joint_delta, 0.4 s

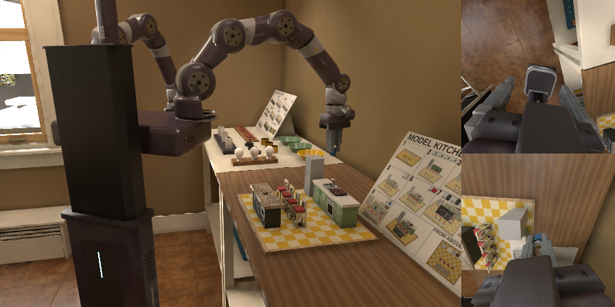R joints 54 40 28 68 0 43 -98, 340 -578 184, 0 -1 -100, 69 -72 1, 16. L joints -13 35 25 93 0 28 13, 453 98 163, 0 0 -100, 0 -100 0, 94. Torso joints 827. Base. Camera -823 -620 493, 90 33 -28, 34 -94 -2

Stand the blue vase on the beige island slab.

R556278600736497393499491 L500501500499500500500500 B500500500
